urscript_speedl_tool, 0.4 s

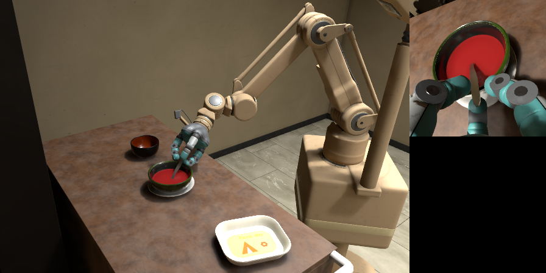R -54 579 963, -44 48 -76, -26 75 62, 19, tips 0 -20 120, 17 10 120, -17 10 120. Camera 1570, 1 46 89, 100 -3 0

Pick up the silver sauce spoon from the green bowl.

speedl(in_tool([0.000, 0.000, 0.000, 0.00, 0.00, 0.00]), a=5)
rq_move(234)
set_thumb([0.000, 0.012, 0.000])
set_index([-0.013, -0.007, 0.002])
set_middle([0.012, -0.007, 0.003])
